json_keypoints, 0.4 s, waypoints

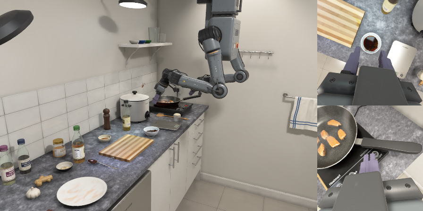R 333 -392 178, 57 -40 -72, -57 -82 0, 3. L 367 302 266, 41 10 -91, 24 -97 0, 46. Base. Camera -353 1788 708, 41 -87 -28, -90 -43 1
{"right": {"points": [264.7, -343.5, 263.5, 340.0, -382.2, 177.7, 326.9, -401.0, 177.7]}, "left": {"points": [318.6, 289.5, 375.4, 375.1, 269.3, 266.3, 359.5, 333.8, 266.5]}, "base": [0.0, 0.0, 0.000]}

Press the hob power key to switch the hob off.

{"right": {"points": [274.8, -335.6, 305.4, 345.7, -369.6, 213.8, 330.4, -391.2, 213.9]}, "left": {"points": [320.3, 289.5, 376.1, 375.8, 268.8, 266.5, 359.8, 333.2, 266.3]}, "base": [-0.1, -0.1, 0.000]}
